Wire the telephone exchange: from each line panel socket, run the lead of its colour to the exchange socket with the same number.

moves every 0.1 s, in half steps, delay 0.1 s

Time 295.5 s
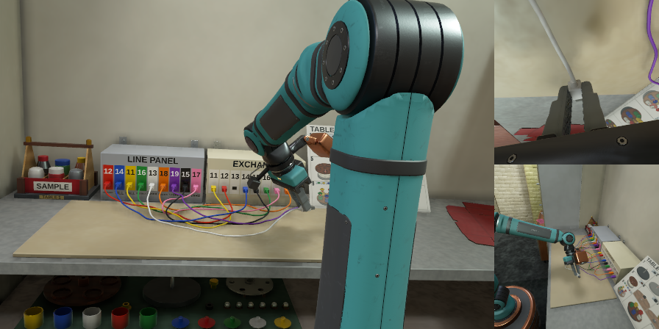C511 R543574509551582528452500588014

R418486575503452501500
R418488575503452501500
R418490575501450502500
R418494575501450502500
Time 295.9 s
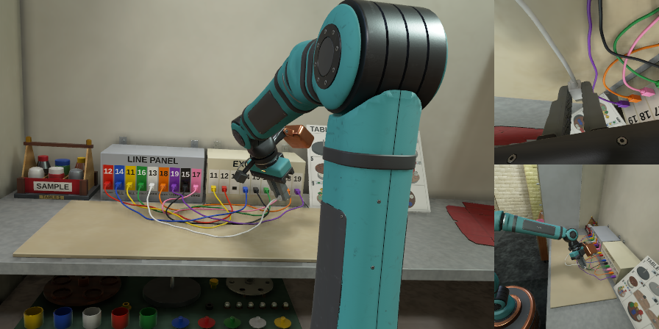C511 R530572522541582541429500570014

R421494576501450502500
R421498576503450501500
R422502577503450501500
R425506578503450501500
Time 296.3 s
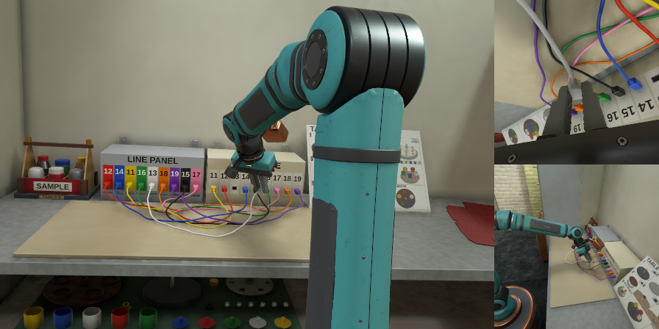C511 R514571537525582551410501543014

R425512580501450502500
R433520577501450502500
R448526567501452502500
R466530554501456502500
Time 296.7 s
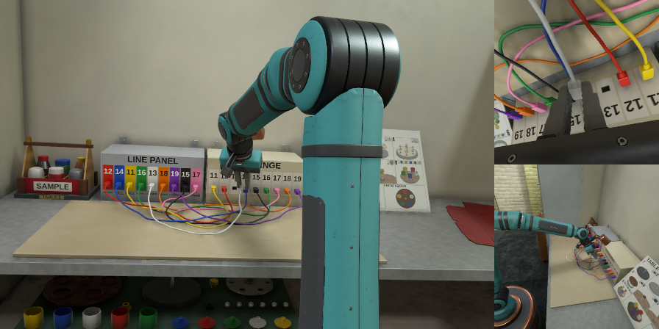C511 R501573550509582557401501515014

R482528537501464502500
R493522523501474502500
R499512512
hold
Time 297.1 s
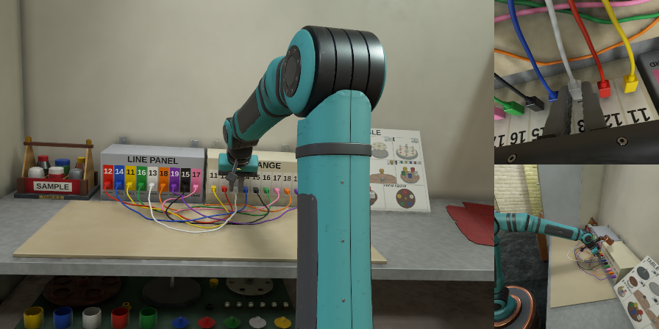C511 R497578558496582557400500493014

hold
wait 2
R500498500
R500498504
R497498508
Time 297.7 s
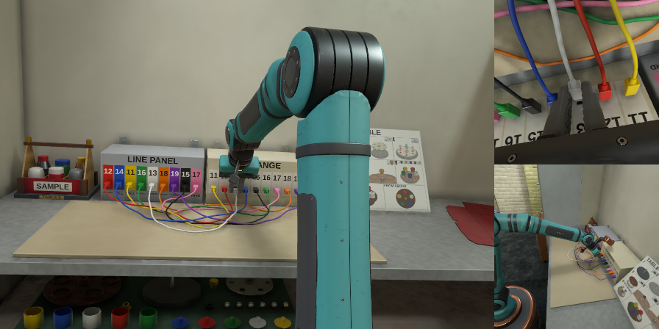C511 R497579559494582557400500490014

R499496512
R497496512
R500496513
R499498512
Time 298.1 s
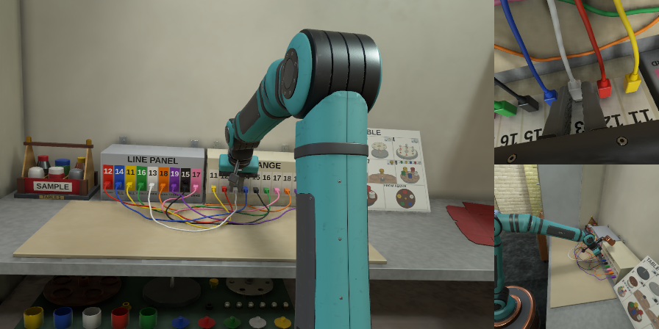C511 R497579561494582557400500490014

R498500514
R499500516
R499500516
R498500519
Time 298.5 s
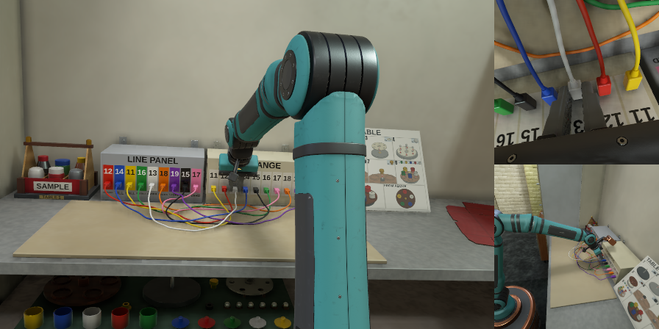C511 R496579563494582557400500490014

R498500519
R499500516
hold
hold
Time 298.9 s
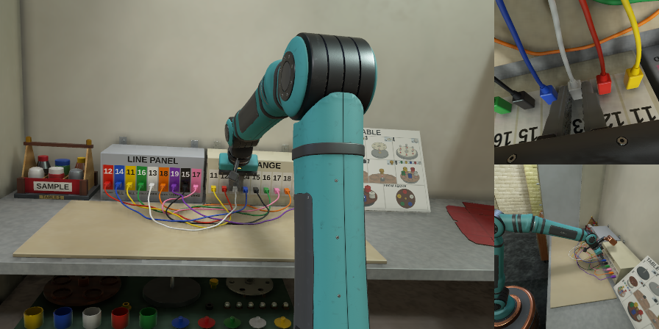C511 R496579564494583556401500490014

R500500504
R500500496
R501500493
hold
hold
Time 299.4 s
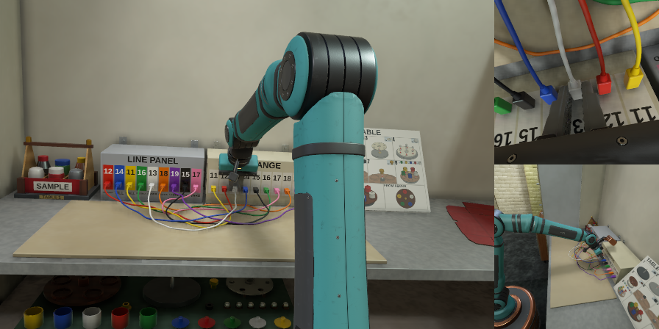C511 R496579564494582557400500490014

hold
R501496497500500500500
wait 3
R501496497
hold
hold
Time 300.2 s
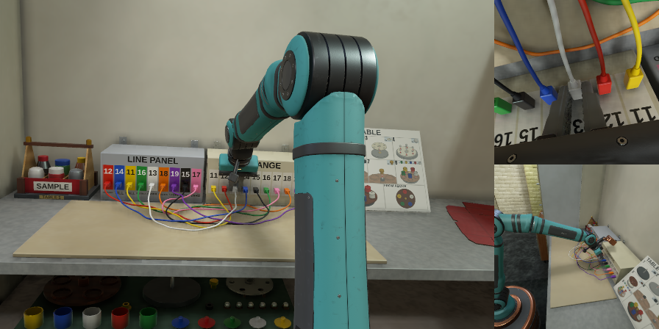C511 R496579564494581558400500490014

hold
R501496497500500500510
R501496497500500500508
hold
R499498498
R501498497
R502492490
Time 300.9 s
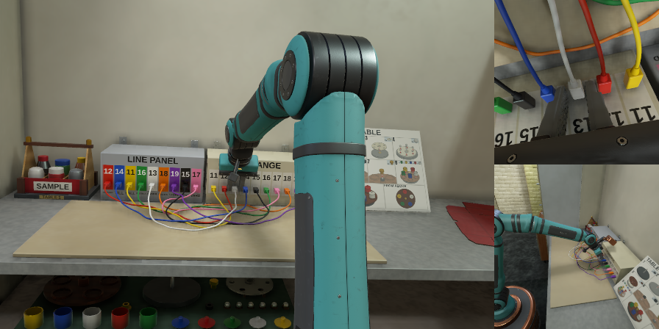C511 R496578564494581558400500490022

R503482479
R504468462
R507456446
R509444427
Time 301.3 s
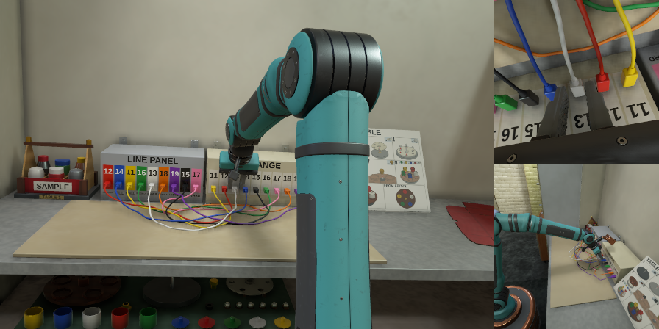C511 R497576560494581558400500490022

R509440413499500498500
R510440406
R511442402
R511446402
